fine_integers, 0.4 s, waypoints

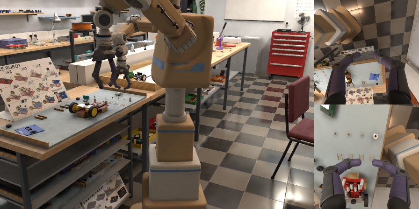R 286 -343 97, 0 0 -100, -87 50 0, 23, tips 0 -20 130, 0 20 131. L 308 307 301, 0 -1 -100, 63 78 -1, 31, tips 0 24 146, 0 -23 147. Base. Camera 181 1412 588, -6 -95 -32, -100 6 2
28629,-34264,9670,-15740,27187,41,2292,0,-2000,12984,0,1952,13058,30813,30750,30112,10414,29623,-94,3058,0,2385,14576,0,-2333,14679,0,0,0

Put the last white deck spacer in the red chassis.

24240,-37697,7485,-15728,27195,36,2290,0,-1934,12983,0,1893,13044,30784,30695,30139,10411,29622,-71,3091,0,2387,14581,0,-2374,14705,3,6,5
